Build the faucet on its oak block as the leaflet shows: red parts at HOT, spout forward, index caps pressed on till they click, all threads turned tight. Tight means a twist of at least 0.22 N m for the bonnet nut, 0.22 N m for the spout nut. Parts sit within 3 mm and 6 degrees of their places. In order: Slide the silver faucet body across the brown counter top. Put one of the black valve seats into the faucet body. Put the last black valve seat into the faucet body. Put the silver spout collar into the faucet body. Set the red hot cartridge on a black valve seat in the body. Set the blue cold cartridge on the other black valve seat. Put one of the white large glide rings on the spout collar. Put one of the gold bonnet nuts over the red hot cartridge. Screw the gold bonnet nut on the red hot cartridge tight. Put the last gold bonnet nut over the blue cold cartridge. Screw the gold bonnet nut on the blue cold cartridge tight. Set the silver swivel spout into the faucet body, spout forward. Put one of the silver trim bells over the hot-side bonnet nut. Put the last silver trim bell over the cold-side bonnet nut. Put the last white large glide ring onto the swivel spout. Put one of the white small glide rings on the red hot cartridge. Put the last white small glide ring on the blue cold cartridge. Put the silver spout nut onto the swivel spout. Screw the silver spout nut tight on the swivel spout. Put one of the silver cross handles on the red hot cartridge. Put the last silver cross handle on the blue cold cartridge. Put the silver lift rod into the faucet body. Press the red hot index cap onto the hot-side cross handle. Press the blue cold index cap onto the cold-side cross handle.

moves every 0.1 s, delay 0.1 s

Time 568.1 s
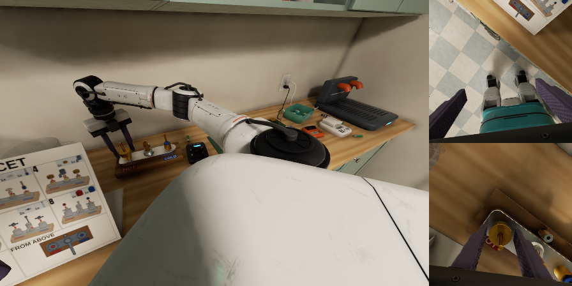C539 R407610359500600500548500588050e481550348 L443552240500600500532500595128e423500169 E429539

R500500500500448500500
R500500500500452500460
R500500500500470500460
R500500500500490500460
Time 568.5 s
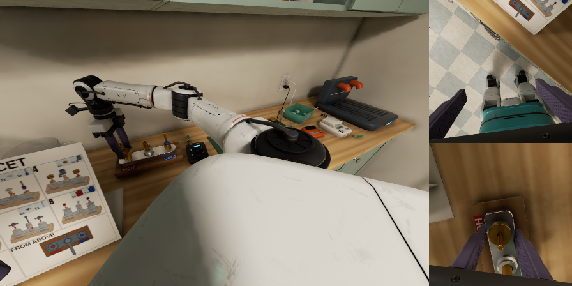C539 R407610359500600500488500599050e481549348 L443552240500600500532500595128e423500169 E429539

hold
R500500501500500500460
hold
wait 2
R500500500500522500500
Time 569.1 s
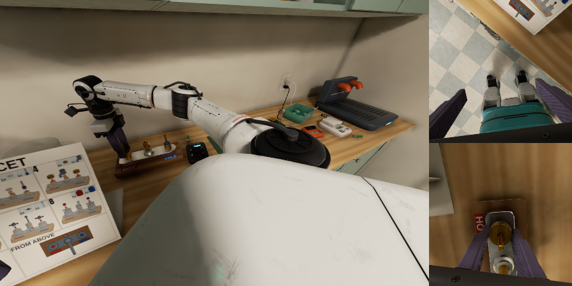C539 R407610359500600500484500599040e481549348 L443552240500600500532500595128e423500169 E429539

R500500501500543500500
R500500501500549500500
R500500501500549500500
R500500500500550500500
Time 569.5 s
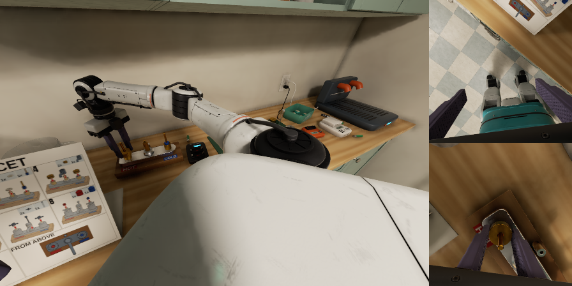C539 R407610359500600500542500591040e481550348 L443552240500600500532500595128e423500169 E429539

R500500500500550500500
R500500500500549500500
R500500500500549500500
R500500500500550500500
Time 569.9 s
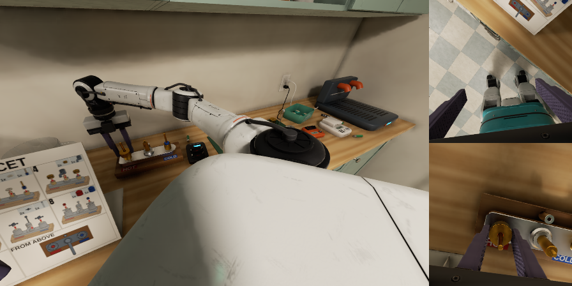C539 R407610359500600500593500537040e481550348 L443552240500600500532500595128e423500169 E429539

R500500500500550500500
R500500500500550500500e498498500
R500500500500550499500
R500500500500551500500
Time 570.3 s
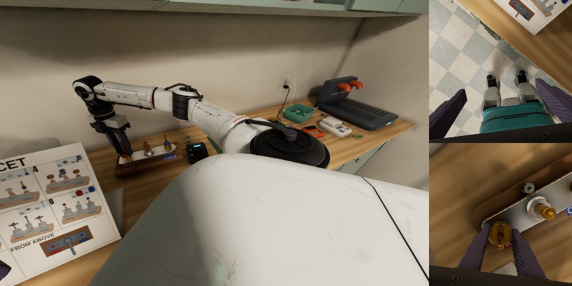C539 R407610359500600500593500463039e481550348 L443552240500600500532500595128e423500169 E429539

R499500500499548500500
R500500501499531500500
R499500500500512500500
hold
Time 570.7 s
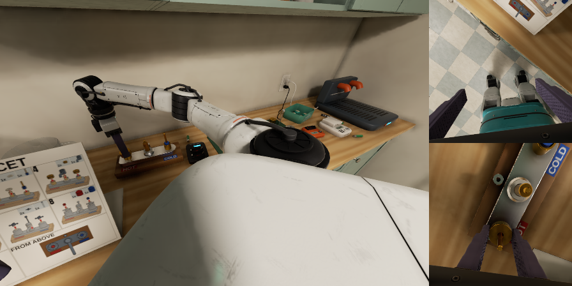C539 R407610359500600500561500421041e481551347 L443552240500600500532500595128e423500169 E429539

hold
R499500500500508500500
R499500500500513500500
R500500501500510500500
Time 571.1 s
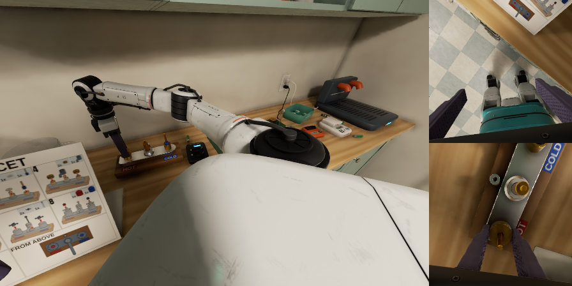C539 R407610359501600500553499415040e480551347 L443552240500600500532500595128e423500169 E429539

hold
hold
R500500501500514500500
R500500501500526500500
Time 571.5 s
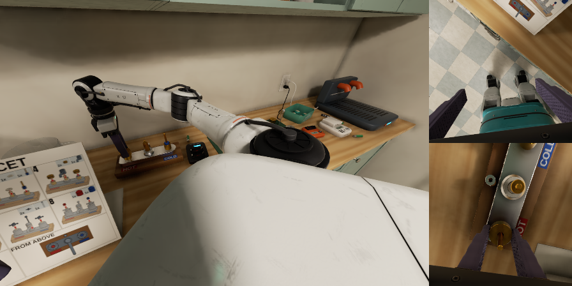C539 R407610359501600499548499412040e481551347 L443552240500600500532500595128e423500169 E429539

R499500500501519500500
hold
R500500501500503500500
hold
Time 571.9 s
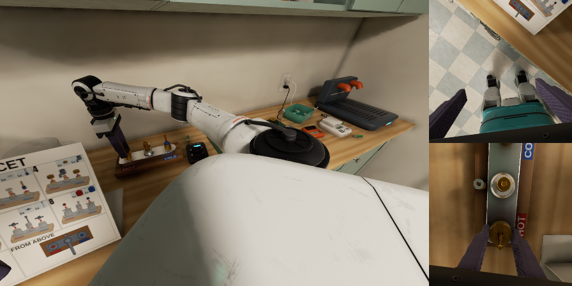C539 R407610359501600500529500404040e480551347 L443552240500600500532500595128e423500169 E429539

R500500501500502500511
hold
hold
hold
R500498499
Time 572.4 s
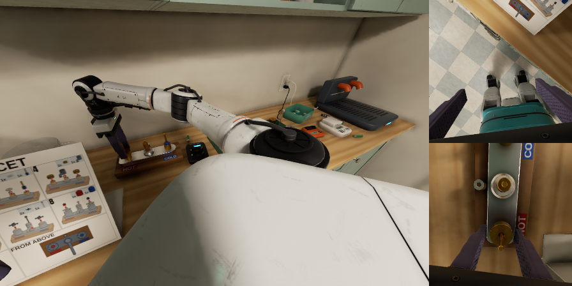C539 R407610359501600500527500404051e481551347 L443552240500600500532500595128e423500169 E429539

R500488499
R500476499
R500467499
R502464501500500500497
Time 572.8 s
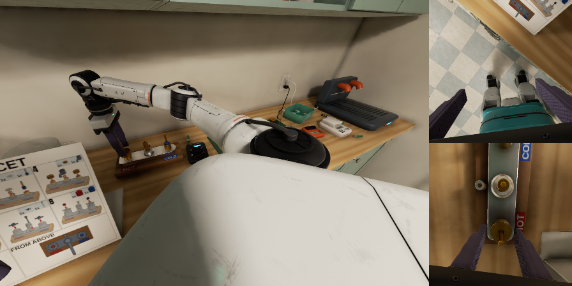C539 R407603359500600500527500404051e480547347 L443552240500600500532500595128e423500169 E429539

R515468507500499500500
R531475514500498500497
R545487519500498500500
R552496522499498499500
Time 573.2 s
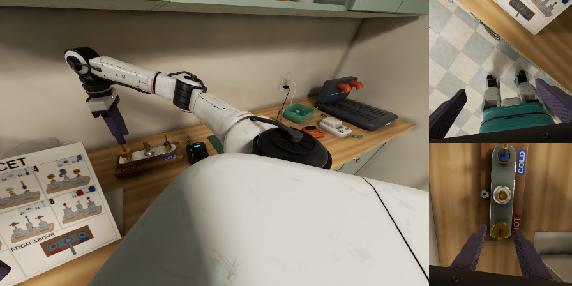C539 R414591362500600501529501404051e486544351 L443552240500600500532500595128e423500169 E429539

R554501523499497499500
R555502522499497499500
R555502523500497499500
R555502523500497499500
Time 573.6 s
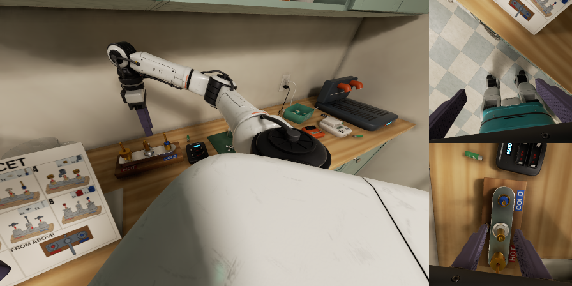C539 R437590372500600500532500405048e508545359 L443552240500600500532500595128e423500169 E429539

R555502523500497499500
R555503523500497498500
R554504524501498497500
R554505524502498496500
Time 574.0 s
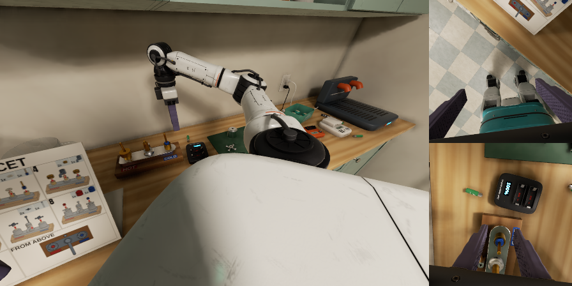C539 R465591384501600501537501407048e535545360 L443552240500600500532500595128e423500169 E429539

R554505525502497496500
R554505525502497496500
R555507525503498495500
R555507525503498494500e529498491
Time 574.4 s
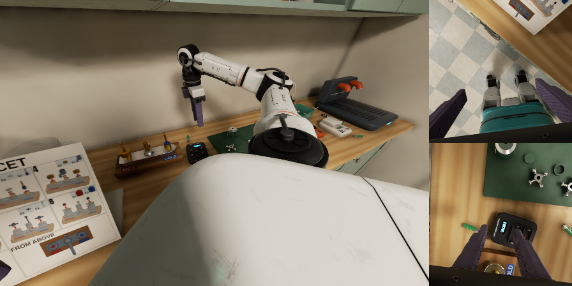C539 R486593393506600504541502409048e547543358 L443552240500600500532500595128e423500169 E429539

R555508525504498493500e526500490
R554508526504498493500
R555509526504498493500
R555509527505498492500
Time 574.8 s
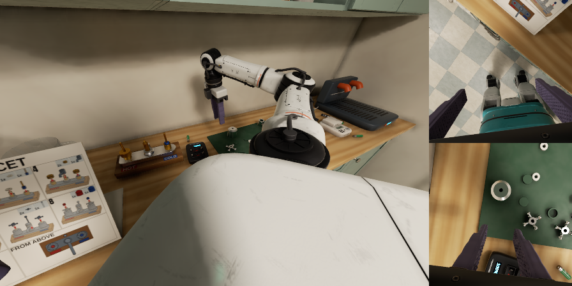C539 R510597404515598510544502410048e559542353 L443551240500600500532500595128e423500169 E429539

R554508527506498491500
R554507527506498491500
R553506527506498490500
R551505528506498490500
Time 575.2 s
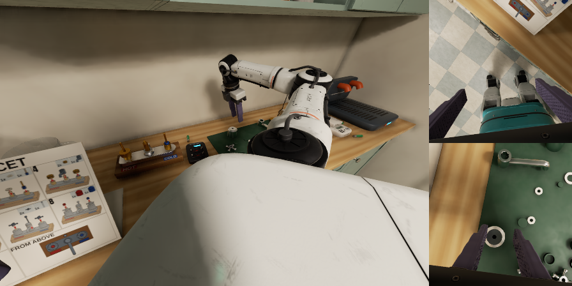C539 R534601416527595518547503412048e567539349 L443552240500600500532500595128e423500169 E429539

R549505528507497489500e506499496
R548504528507497488500
R548502528508498486500
R548501529509498485500
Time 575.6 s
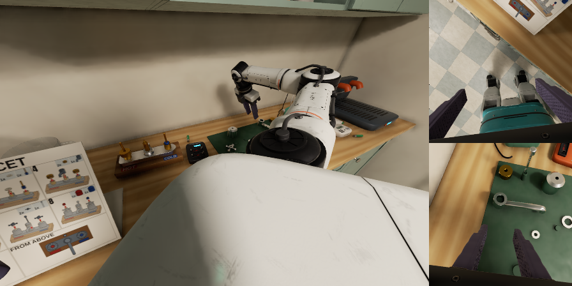C539 R559603430543586528551503414048e569538347 L443551240500600500532500595128e423500169 E429539

R547500530509497484500
R545500529508497484500
R540504526507498487500
R533509523506498490500
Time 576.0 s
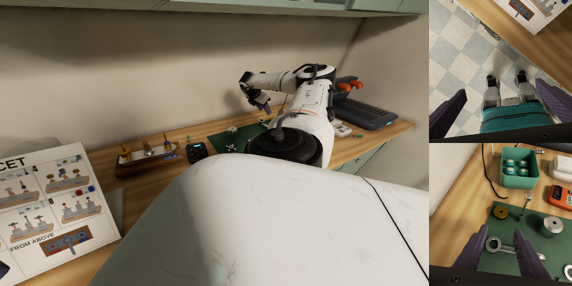C539 R580603443560569539555500416048e566537349 L443551240500600500532500595128e423500169 E429539

R526513518505499493500
R519516514503499496500
R515520512
R514521511
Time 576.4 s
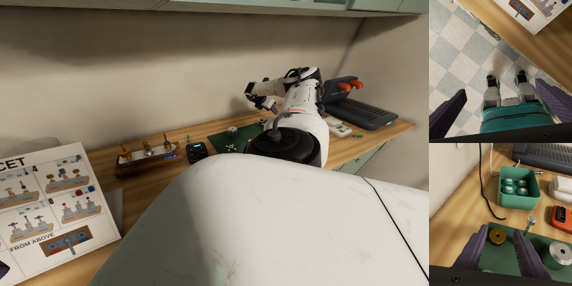C539 R592609450566561544556499417048e560541353 L443551240500600500532500595128e423500169 E429539

R512519509
R509516507
R505509504
hold
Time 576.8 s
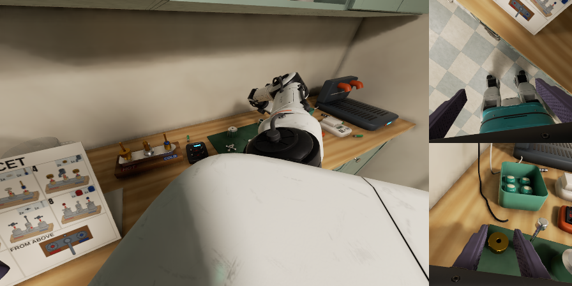C539 R597616454566561544556500417048e555544355 L443551240500600500532500595128e423500169 E429539

hold
hold
R500508500
R500516501500501500500
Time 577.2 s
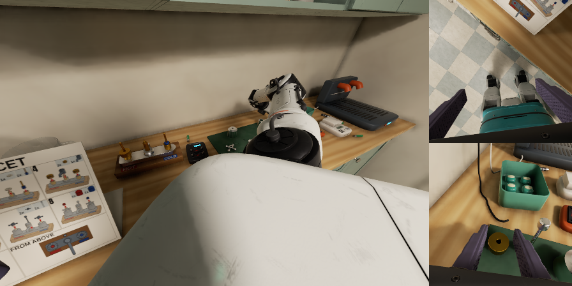C539 R597617454565561544556500417048e554545356 L443551240500600500532500595128e423500169 E429539

R500517501
R500513500
R501507500
R500502500
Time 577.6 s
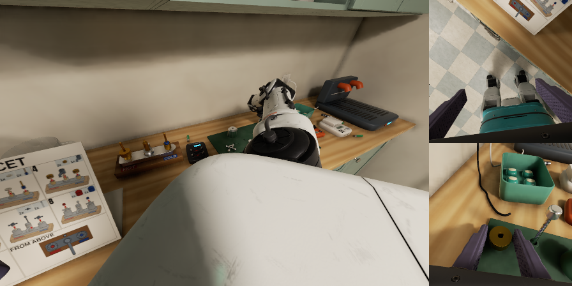C539 R597624454566561544555500417048e548549357 L443551240500600500532500595128e423500169 E429539

hold
R499500500500500500460
R500500500500500500460
R500500500500500500460
hold
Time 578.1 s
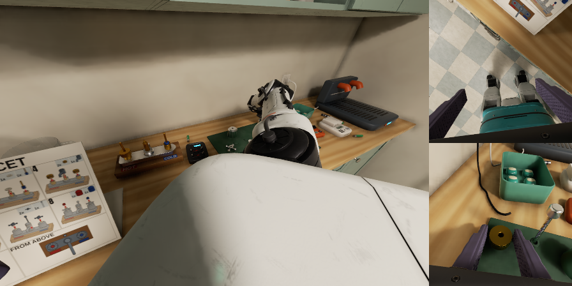C539 R597624454566561544555500417048e548549358 L443551240500600500532500595128e423500169 E429539

R500500500500500500460
R500500500500500500490
R500500500500500500490
R500500500500500500490
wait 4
R497489498498499500500
R492478495495497500500
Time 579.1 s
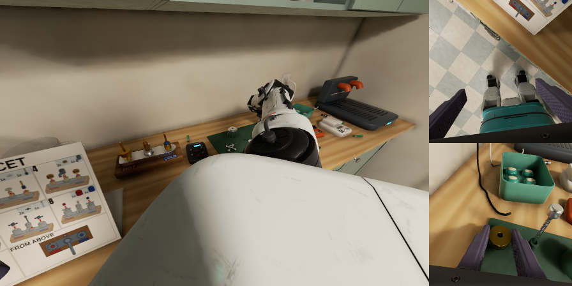C539 R597623454566561543555499417040e548549358 L443551240500600500532500595128e423500169 E429539

R483473490489493500500
R472475485482488500500
R466481483479484501500
R465487481478483501500
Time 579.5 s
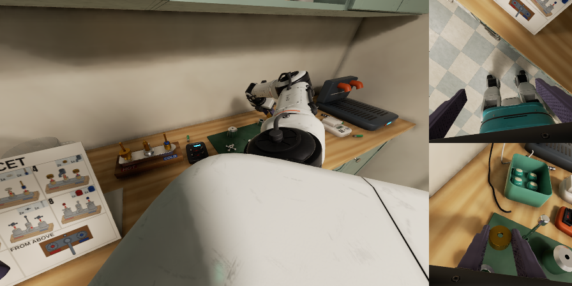C539 R585612448558572538569481430040e560541352 L443551240500600500532500595128e423500169 E429539

R464490480478482501500
R463491480479482502500e505499497
R463491480479481503500e502502499
R463491480480480504500
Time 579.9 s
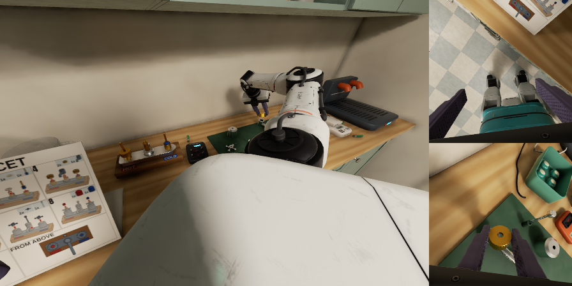C539 R572608441549582529583467456040e563540351 L443551240500600500532500595128e423500169 E429539

R462492480481480504500
R462492479481479504500
R462491479482479505500
R463491480483479507500
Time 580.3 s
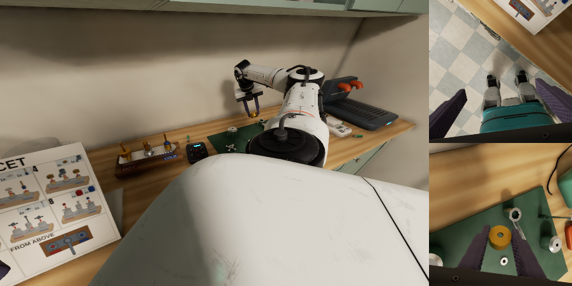C539 R553603431534593516594466499040e562539352 L443551240500600500532500595128e423500169 E429539

R462492480484478508500
R462492480485478508500
R463492480486477508500
R463492479487477509500
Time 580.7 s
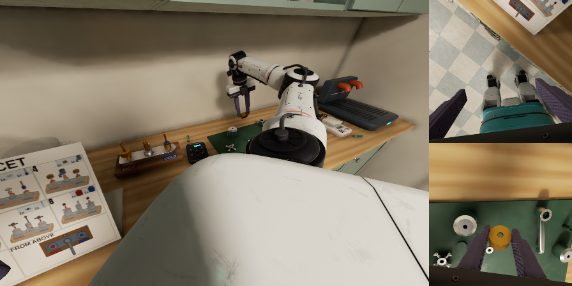C539 R538600423521598505592479533040e559540353 L443551240500600500532500595128e423500169 E429539

R463492479488477510500
R462493480489477511500
R462493480490478511500
R462494479490478512500
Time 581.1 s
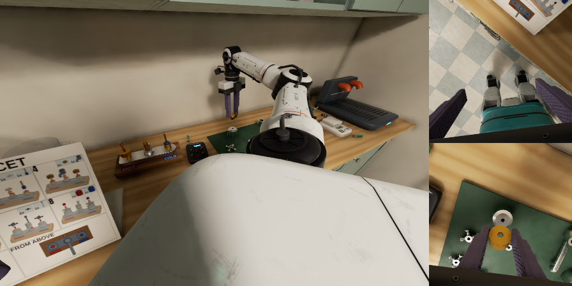C539 R522596414506600493576500565040e556541355 L443551240500600500532500595128e423500169 E429539

R462494480491477513500
R462494480492477514500
R462494480493478515500
R462494479494478515500
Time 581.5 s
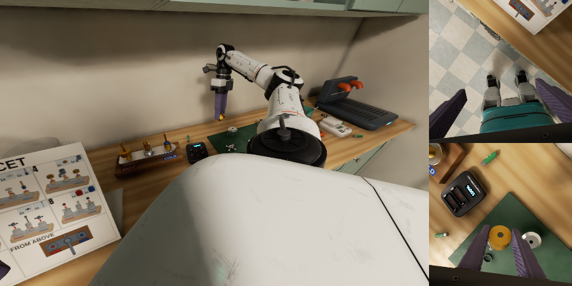C539 R503593404489597478542524587040e550542357 L443551240500600500532500595128e423500169 E429539

R462494479495478516500
R461495480496478517500
R462496480497479518500
R462496480498480518500
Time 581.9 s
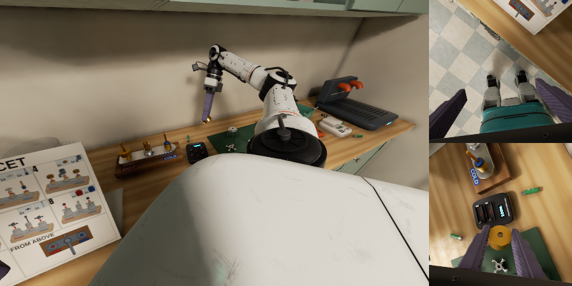C539 R486591395475591466503536593040e547543358 L443551240500600500532500595128e423500169 E429539

R462496480499480519500
R462496480499480519500
R462496480500481520500
R462496480501482521500
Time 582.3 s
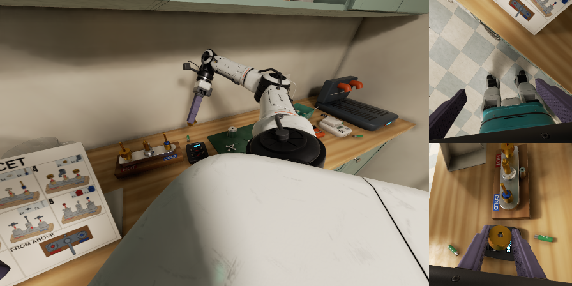C539 R471589387463582457469533589040e544544359 L443551240500600500532500595128e423500169 E429539

R462495480501483521500
R462495480502483521500
R465497481503485521500
R468499483503487520500
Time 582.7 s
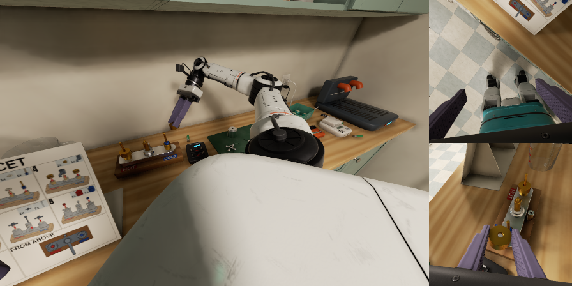C539 R453588377450568446436513576040e539546360 L443551240500600500532500595128e423500169 E429539

R477504488502491515500
R486509493501494509500
R493507497
hold
